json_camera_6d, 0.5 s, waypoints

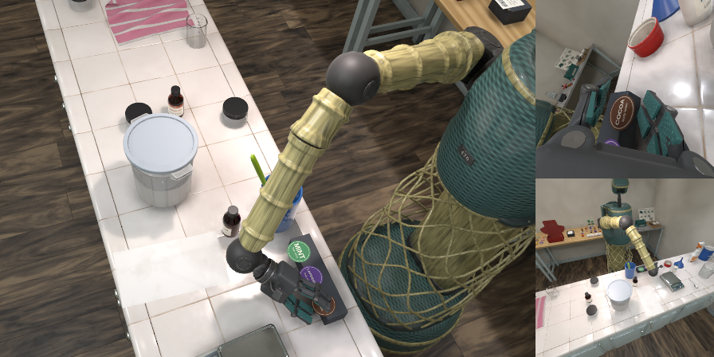R 119 321 1363, 76 60 25, -63 59 51, 56. Camera 1359, 12 -55 -83
{"arm": {"position": [0.119, 0.321, 1.363], "rotation": [-0.151, 0.545, -0.825, -0.629, 0.590, 0.506], "gripper": 0.056}}

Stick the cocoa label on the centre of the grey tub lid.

{"arm": {"position": [0.119, 0.320, 1.363], "rotation": [-0.151, 0.545, -0.825, -0.630, 0.590, 0.505], "gripper": 0.021}}
